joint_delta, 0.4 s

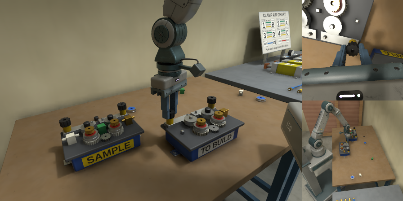R joints -3 29 -9 122 9 29 5, 476 -37 108, 0 0 -100, 32 95 0, 28. Torso joints 556. Base. Camera 345 397 359, 36 -83 -42, -92 -38 -5

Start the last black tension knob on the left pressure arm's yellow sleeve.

R367521339501664523928472 B500500500
